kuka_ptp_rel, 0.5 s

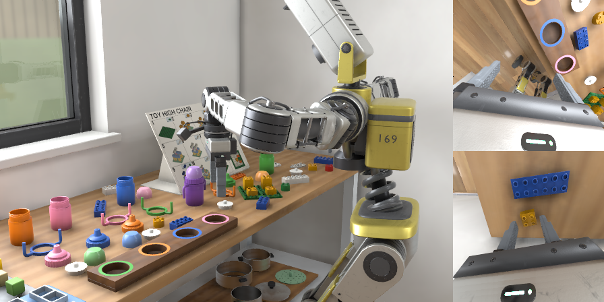R joints 86 104 -104 63 -81 75 -133, 187 -718 44, 0 0 -100, 100 1 0, 46. L joints 123 78 -112 132 -79 93 -97, 310 290 172, 0 0 -100, 50 -87 0, 110. Torso joints 373. Base. Camera -157 1414 545, 36 -90 -23, -93 -37 0

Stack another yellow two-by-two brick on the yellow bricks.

R: PTP_REL {A1 -1.06, A2 -2.00, A3 -5.48, A4 -2.02, A5 4.27, A6 -5.21, A7 -1.38}
L: PTP_REL {A1 0.01, A2 0.12, A3 0.00, A4 0.03, A5 -0.03, A6 0.02, A7 -0.07}
